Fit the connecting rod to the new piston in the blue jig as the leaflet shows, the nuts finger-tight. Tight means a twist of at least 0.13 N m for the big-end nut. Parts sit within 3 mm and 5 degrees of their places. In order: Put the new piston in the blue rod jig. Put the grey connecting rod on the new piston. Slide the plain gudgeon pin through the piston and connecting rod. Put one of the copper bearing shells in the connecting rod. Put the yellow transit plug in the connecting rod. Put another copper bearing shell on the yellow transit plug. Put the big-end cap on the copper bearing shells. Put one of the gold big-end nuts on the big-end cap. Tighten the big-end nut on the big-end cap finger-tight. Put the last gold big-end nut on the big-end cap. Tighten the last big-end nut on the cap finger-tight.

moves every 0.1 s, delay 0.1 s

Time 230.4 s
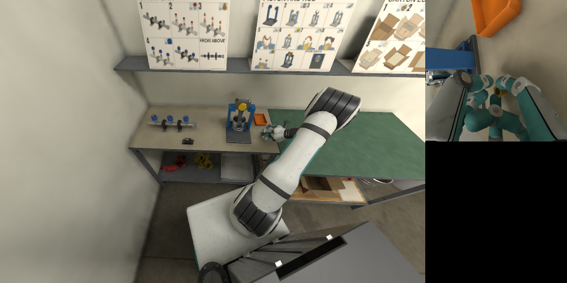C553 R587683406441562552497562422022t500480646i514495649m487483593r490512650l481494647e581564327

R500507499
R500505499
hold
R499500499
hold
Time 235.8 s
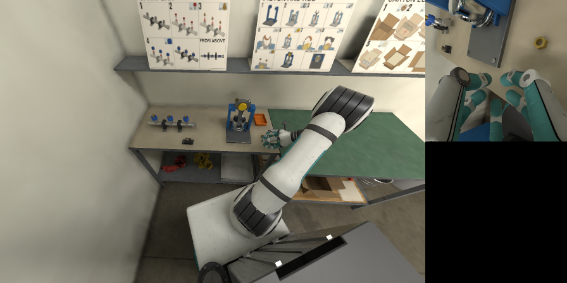C553 R579673380422559521539572442031t500476646i522493647m514519646r486519647l477493647e581559321

R481503465511465498500
R488509470513466496500
R492511474514467497500
R493510476514467498500
R494509480515467499500
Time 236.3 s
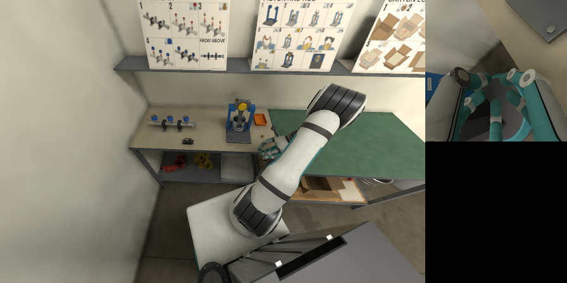C553 R573678364423562486563577494031t500476646i522493647m514519647r486519647l477493647e578559325

R496507484515467500500
R497506487515468502500
R498504490515468503500
R500502494515468504500
R501499498515468504500
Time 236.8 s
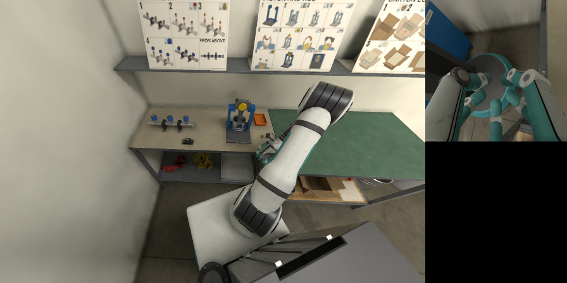C553 R572681357436567462547573551032t500476646i522493647m514519647r486519647l477493647e574560329

R501497501515468505500
R501495505515468505500
R502493509514468505500
R503492514515469505500
R506495523518471502500
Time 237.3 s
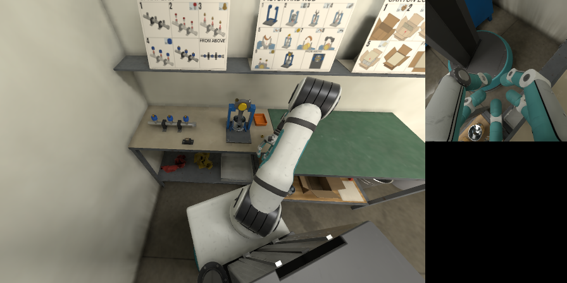C553 R574679361456575450499555583032t500476646i522493647m514519647r486519647l477493647e566558332

R509499533521472499500
R512501541523474496500
R513500548525476493500
R513497552526477492500
R512494555525478491500
